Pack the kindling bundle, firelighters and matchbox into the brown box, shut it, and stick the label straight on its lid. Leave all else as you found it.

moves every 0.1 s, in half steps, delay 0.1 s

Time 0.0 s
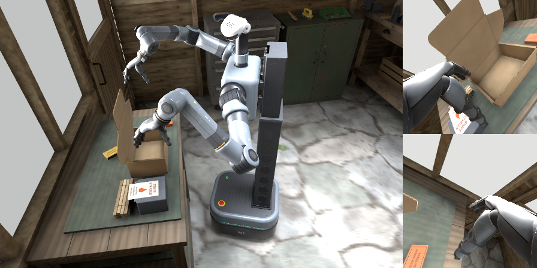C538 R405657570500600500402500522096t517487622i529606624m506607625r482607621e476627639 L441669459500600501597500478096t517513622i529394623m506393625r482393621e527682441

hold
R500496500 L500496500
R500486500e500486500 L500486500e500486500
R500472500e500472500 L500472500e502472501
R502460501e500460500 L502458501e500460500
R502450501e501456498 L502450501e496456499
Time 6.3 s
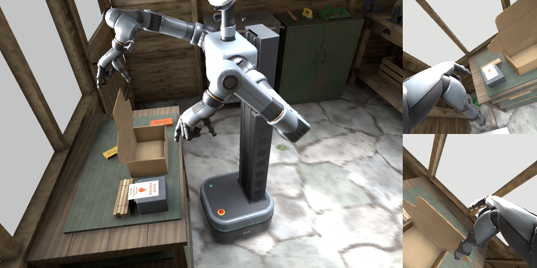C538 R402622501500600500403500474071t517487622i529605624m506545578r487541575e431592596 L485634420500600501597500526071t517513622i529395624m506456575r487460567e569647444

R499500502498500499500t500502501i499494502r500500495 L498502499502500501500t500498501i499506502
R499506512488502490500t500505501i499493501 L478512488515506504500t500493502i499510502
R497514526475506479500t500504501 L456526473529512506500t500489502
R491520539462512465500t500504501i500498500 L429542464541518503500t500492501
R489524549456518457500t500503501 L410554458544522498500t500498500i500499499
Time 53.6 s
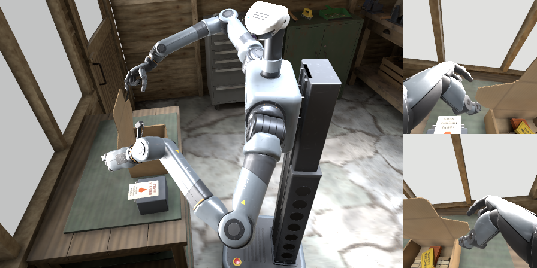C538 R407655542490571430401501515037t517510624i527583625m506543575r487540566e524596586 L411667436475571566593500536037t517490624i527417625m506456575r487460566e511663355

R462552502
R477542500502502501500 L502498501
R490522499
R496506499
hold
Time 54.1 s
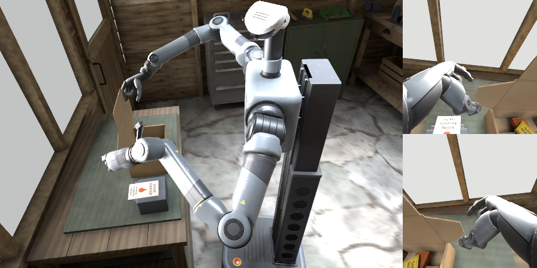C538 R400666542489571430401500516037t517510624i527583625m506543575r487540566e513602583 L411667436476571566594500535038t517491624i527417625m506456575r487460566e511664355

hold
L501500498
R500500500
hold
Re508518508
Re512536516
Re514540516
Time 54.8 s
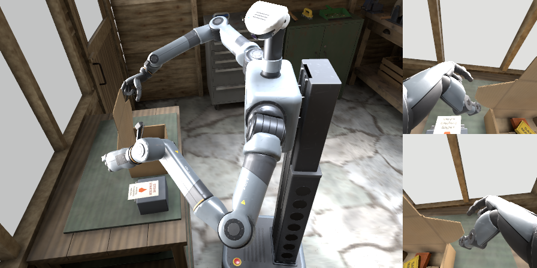C538 R400666542488571430401500516037t517510624i527583625m506543575r487540566e513604584 L411667436476571566594500535038t517491624i527417625m506456575r487460566e511664355

Re511536513
Re511536511
R501500498e509542511
Re512542510
Re506544508
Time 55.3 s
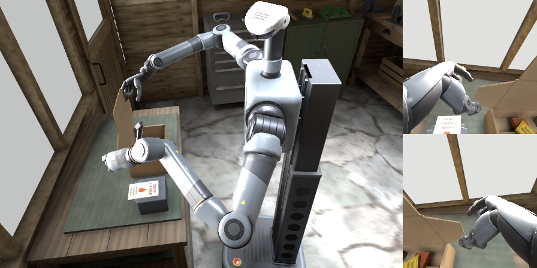C538 R400666542489571431401500516037t517510624i527583625m506543575r487540566e516614587 L411667436476571566594500535038t517491624i527417625m506456575r487460566e511664355

Re507546506
Re505552504 Le500504500
Re506554502
Re502554499
Re504558495
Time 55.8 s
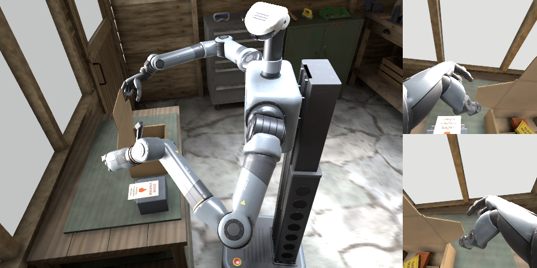C538 R400666542488571430401500517037t517510624i527583625m506543575r487540566e518627589 L411667436475571566594500535038t517491624i527417625m506456575r487460566e511664355

L500498500
hold
hold
hold
R499512487500498500500t500504500i499496500 L495512509t500496500i499504500
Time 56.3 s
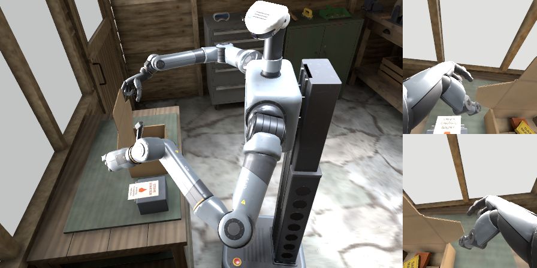C538 R400666542488571430401500517037t517510624i527583625m506543575r487540566e519635588 L411667436476571566594500535038t517491624i527417625m506456575r487460566e511663355

R498524477 L493524519500498500500i499505500
R495532472t500504500i499495500 L491528525t500496500
R495528474t500503500i499495500 L491528525t500497500i499505500
R498524479t500503500i499495500 L492522521t500497500i499505500
R498514485t500503500i499494500 L496514513t500497500i499505500
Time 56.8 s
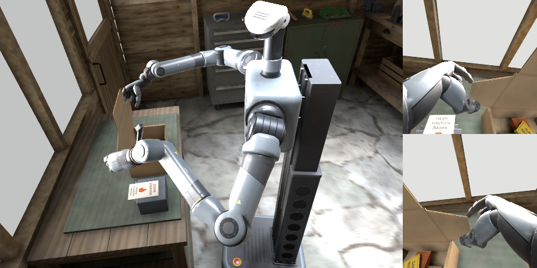C538 R399672536489571430401500516029t517515624i526576625m506543575r487540566e517638587 L409673441475571566593500536030t517486624i526423625m506456575r487460566e509667359

R500508492t500504500i499494500 L498508508t500496500i499506500
Rt500504500i499494500 Lt500496500i499506500
Rt500504500i499494500 Lt500496500i499506500
Rt500504500i499494500 Lt500496500i499506500
Rt500504500i499494500 Lt500496500i499506500
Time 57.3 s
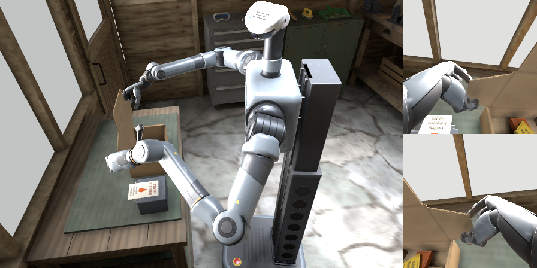C538 R399674535489571430401500516019t517520624i525567625m506543575r487540566e517639586 L409674443475571566593500536020t517480624i525433625m506456575r487460566e508669361

Rt500505500i499494500 Lt500495500i499506500
Rt500505500i499493500 Lt500495500i499506500
Rt500505500i499493500 Lt500495500i499506500
Rt500505500i499493500 Lt500495500i499507500
Rt500505500i499493499 Lt500495500i499507500
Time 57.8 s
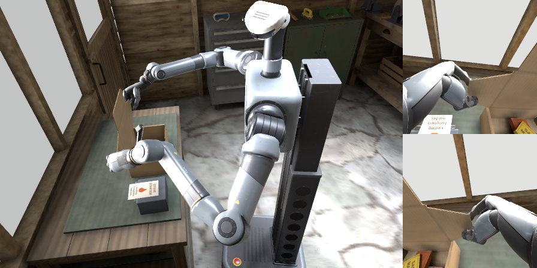C538 R399674535489571430401500516007t517527624i524557626m506543575r487540566e517639586 L409674443475571566593500536008t517474624i524442626m506456575r487460566e508669361

Rt500505500 Lt500495500i499507499
Rt500505500 Lt500495500
Rt500505500 Lt500495500
Rt500506500i500499500 Lt500495500
Rt500506500
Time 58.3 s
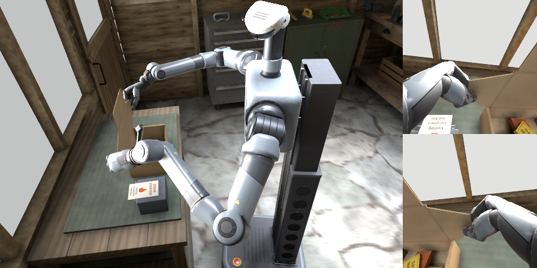C538 R399674535489571430401500516000t517534624i524551625m506543575r487540566e517639586 L409674443475571566593500536000t517466624i524449625m506456575r487460566e508669361

Rt500503499i500497499m500500499 Lt500496499i499504499
Rt500506498i499492497m500500497r500500498 Lt500493498i499508497m500500497r500500498
R501500498500502500500t501509496i499488495r500500497 L502500501t501491496i499512495r500500497
R508500500500510500500i499490495m500500497r500500497 L512500501499490502500m500500497r500500497
R518500501498520499500t502511497i499489496m500500497r500500497 L522500502501480502500t502489497m500500497r500500497
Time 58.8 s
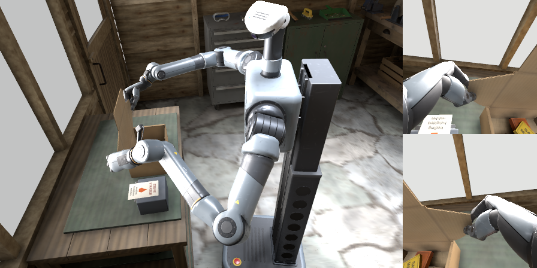C538 R399674534488571430402500517000t516536623i524550624m506544572r487540564e517639586 L409674443474571566593500537000t516465623i524451624m506456572r487459564e508669361

R527500501498530501500t502511497i499490496m500500497r500500497 L529500506503470503500m500500497r500500497e514530518
R530502498495536503500m500500497r500500497 L531500509505464504500m500500497r500500497e507536529
R531502492495540503500m500500497r500500497 L530502512505460504500e503540540
R530500490495542503500 L528502518505458504500m500500497r500499497e497540549
R533500484493544504500i499493497m500500497r500501498 L530500525505458505500e490538558
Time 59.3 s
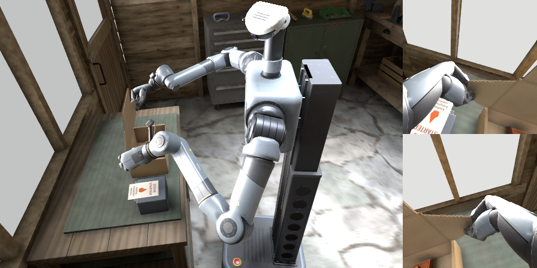C538 R405674535466569436412500547000t515535624i524548624m506544567r487540559e526642590 L415675444453568556577500564000t515462623i524450625m506456568r487459560e511677367

R536500477492542506500 L533500530507458506500e485536562
R538500467493540509500 L535502537506458508500t504494498i499512495m500500497r500499498
R538502461493540510500m500501498r500501499 L534504543506460510500
R539504455493534510500 L532506550506468510500
R539506450493528510500 L530508556505474512500e495524578
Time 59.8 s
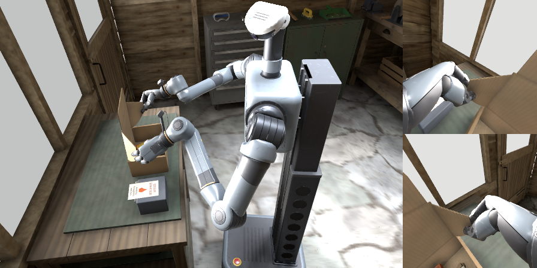C538 R415674529440562450436500577000t516535624i524549624m506544564r487542558e533659585 L424675451430561537547500588000t516463623i524449625m506456564r486458557e508687384

R534508445493522510500 L525508561505478512500e511530588
R528512445493518510500 L518514561503482511500e523530589
R527524456493514510500 L519526551503488511500e525520559
R528536466493508510500 L523538536503492511500t501489497i499513495m500499500e528514526
R530546483495502509500 L527548516504498509500e546516505
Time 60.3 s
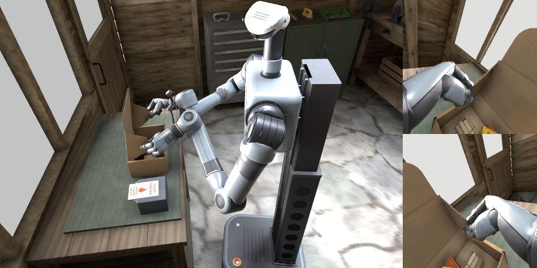C538 R423678518425552459452500588000t518533625i524550625m506545564r487542557e534673575 L430678464418552525530500596000t518467624i524448625m506456563r486458556e511693404

R526552497496498507500 L526554503504502507500e559518489
R521552508496496505500 L520554495502504507500e559514483
R513546512497496503500e545512496 L515546490501504504500e553510481
R506538510498496501500e539518486 L509538490501504502500e538506483
R503528505498496501500e527516485 L505528495501504502500
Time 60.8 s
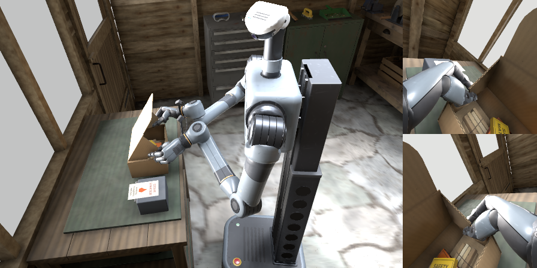C538 R428689520421545458453500588000t516533624i524550625m506545564r487542557e545678573 L435689463414544525528500596000t517466624i524449625m506455563r486458556e524697403

R502518501 L502518499
L499512502
hold
hold
Rt502511497i499492497r500501500 Lt501485495i499516493
R501504496t501504499i500498499r500501500 Lt502478492i498523489m500500501r500500501
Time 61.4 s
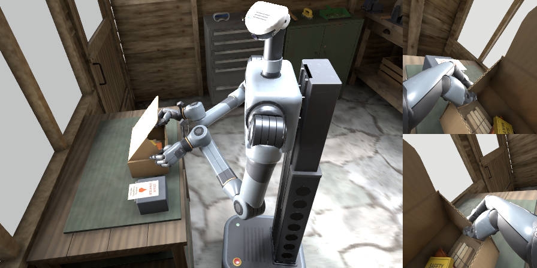C538 R428691520421543457452499588000t516533624i524550625m506545564r486542556e549680572 L435691462413543526529500596000t517466624i524449625m506455563r486457556e526697401

Rt500499500i500501500r500499500 Lt503476491i498525487
R504500499t500499500i500502501r500499500
R518492503t500499500 Lm500500499
R535480508t500499500i500503501 Li498525487r500500499
R549468511t501496499i501507500m500500502r500499502
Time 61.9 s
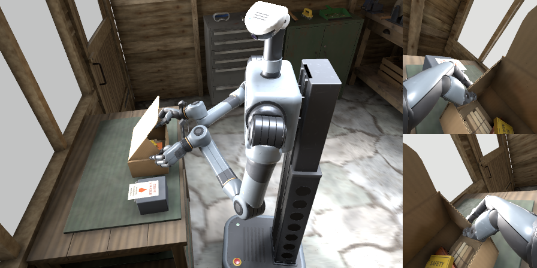C538 R431690521421544456452500587002t516531624i524553626m506545564r486542556e551679572 L435691462413543526529500596000t517465624i524450625m506455564r486457557e527697401

R550464514502500499500t501491499i502518500m500499506r500499505e548482513
R525460523509494498500t501487500i502520499m500500506r500499505e533480515
R494454538518486497500t500485500i501517499m500500506r500499506
R463444550524480494500t500488500i501511499m500500505r500499505
R442426552531474492500t500494500m500500504r500499504
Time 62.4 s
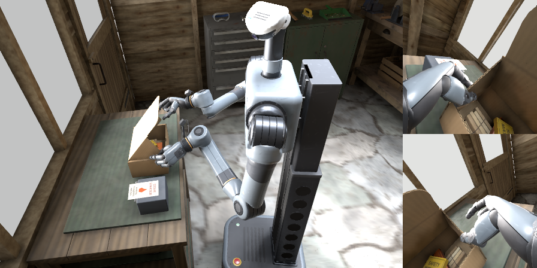C538 R437679527425549455445493583027t517515624i526575625m506544571r487541563e559672578 L435691462413543526529500596000t517465624i524450625m506455563r486457556e526697401

R429412539540468490500t500500499i500502500m500500503e428384565
R427406517544464489500e419372554
R435410486549460489500t500502500r500500501
R450416455552456485500
R467432424552452483500
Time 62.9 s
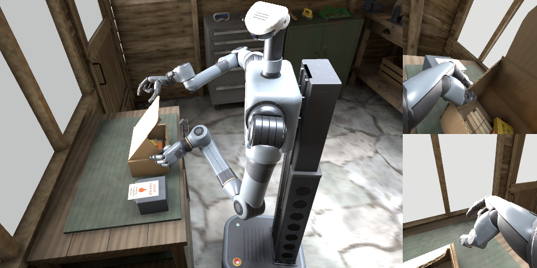C538 R420656531446573459420471553031t517514623i526578625m506544575r487540567e540643592 L435691463413543526529500596000t517465624i524450625m506455563r486457556e526697401

R482452400550450483500
R498472385549452480500
R511484378549452480500
R518494389545456481500e405472453
R522500404538462483500e420472453
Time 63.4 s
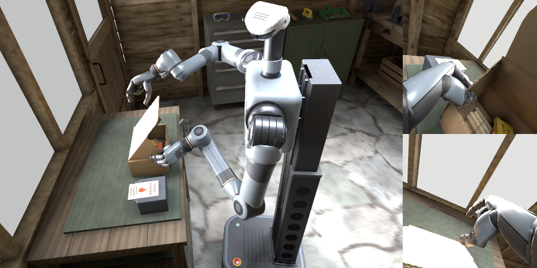C538 R420647503474595481404473498030t517514624i526578625m506544575r487540567e513631586 L435691463413543526529500596000t517465624i524450625m506455563r486457556e526697401

R522502429528472487500
R518504451519480491500
R509502475510488494500
hold
R500500500
